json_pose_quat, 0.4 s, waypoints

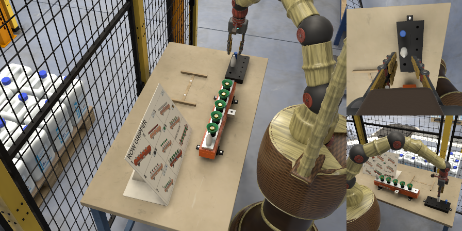R 600 -401 956, 0 1 -100, -94 -33 -1, 42. Base. Camera -142 1054 2136, 44 -54 -72, -79 -61 -2
{"arm": {"position": [0.600, -0.401, 0.956], "rotation": [0.003, -0.816, 0.578, 0.000], "gripper": 0.042}, "base": [0.000, 0.000, 0.000]}

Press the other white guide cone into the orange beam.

{"arm": {"position": [0.601, -0.404, 0.953], "rotation": [0.001, -0.816, 0.578, -0.005]}}
